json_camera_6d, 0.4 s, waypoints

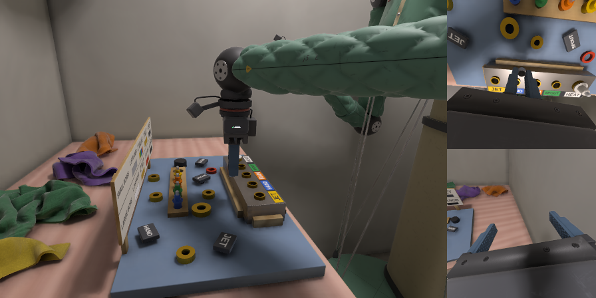R 115 -306 1017, -92 29 28, 5 -61 79, 110. L 22 43 564, -1 95 31, -3 -31 95, 15. Camera 322, 1 -95 -31
{"right": {"position": [0.115, -0.306, 1.017], "rotation": [-0.398, -0.738, -0.545, 0.051, -0.611, 0.790], "gripper": 0.110}, "left": {"position": [0.022, 0.043, 0.564], "rotation": [-1.000, -0.004, -0.029, -0.026, -0.305, 0.952], "gripper": 0.015}}

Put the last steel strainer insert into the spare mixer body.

{"right": {"position": [0.115, -0.306, 1.017], "rotation": [-0.398, -0.738, -0.545, 0.051, -0.611, 0.790], "gripper": 0.110}, "left": {"position": [0.057, 0.033, 0.613], "rotation": [-0.987, 0.038, -0.158, -0.162, -0.303, 0.939], "gripper": 0.012}}
